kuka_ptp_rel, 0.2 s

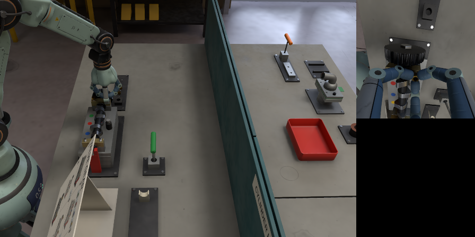R joints -39 11 116 -7 48 67, 312 256 141, 0 -1 -100, 92 -40 0, 10, tips 0 -13 132, 11 6 131, -12 6 132. Torso joints 285. Base. Camera 497 -758 977, 6 73 -68, 100 -6 3

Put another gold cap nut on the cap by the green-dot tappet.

GRIP(12.6)
SET_thumb({thumb_x 0.0, thumb_y -3.5, thumb_z 0.7})
SET_index({index_x 4.5, index_y 2.3, index_z 1.9})
SET_middle({middle_x -5.2, middle_y 2.1, middle_z 2.3})
